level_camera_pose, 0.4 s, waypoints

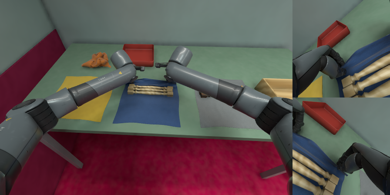R 124 492 569, 0 100 -2, 6 2 100, 0, tips 15 40 124, 24 49 124, 6 50 125, -13 48 121. L -78 520 592, 2 100 -1, -6 -1 -100, 9, tips 17 -33 124, 24 -57 124, 6 -59 124, -13 -56 121. Base. Head 0 49. Camera 537, 0 75 66, 100 0 0
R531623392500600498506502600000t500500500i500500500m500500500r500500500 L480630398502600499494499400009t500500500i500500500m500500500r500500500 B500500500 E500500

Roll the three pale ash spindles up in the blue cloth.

Rt508539479i498479489m500487493 L480631397502600498494498400000t500493500i499509500m500508500r500508500
